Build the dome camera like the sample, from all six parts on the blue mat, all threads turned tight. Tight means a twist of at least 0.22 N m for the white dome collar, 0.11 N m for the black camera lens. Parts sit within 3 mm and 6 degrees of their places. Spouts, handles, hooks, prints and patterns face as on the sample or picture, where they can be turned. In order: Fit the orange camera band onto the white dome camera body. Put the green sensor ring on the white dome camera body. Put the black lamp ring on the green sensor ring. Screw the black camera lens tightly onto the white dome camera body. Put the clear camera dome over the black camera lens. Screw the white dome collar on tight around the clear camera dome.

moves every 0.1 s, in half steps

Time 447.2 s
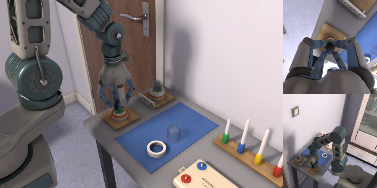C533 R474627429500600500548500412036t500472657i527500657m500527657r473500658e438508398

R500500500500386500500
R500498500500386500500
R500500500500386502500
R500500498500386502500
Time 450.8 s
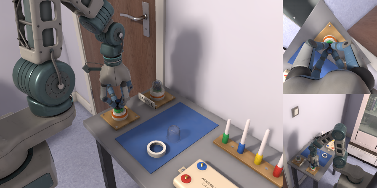C533 R474627430500600500584500554018t500481656i518500657m500518657r481500657e445508392

R500498498500614500500
R500498498500614500500
R500498498500614500500
R500498498500614500500
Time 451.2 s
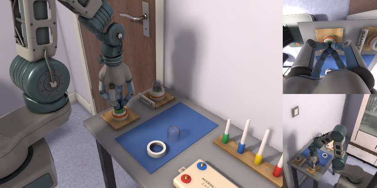C533 R474627430500600500597500474018t500481656i518500657m500518657r481500657e442508395

R500498498498614500500
R500498498498614500500
R500498498500614500500
R498498498500614500500
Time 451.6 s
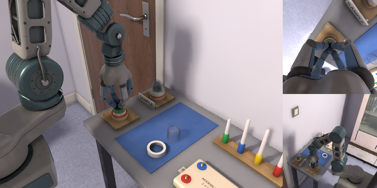C533 R474627430500600500546500411018t500481656i518500657m500518657r481500657e439508398

R498498498500614500500
R498498498500614500500
R500498498500610498500
R500498500498592500500
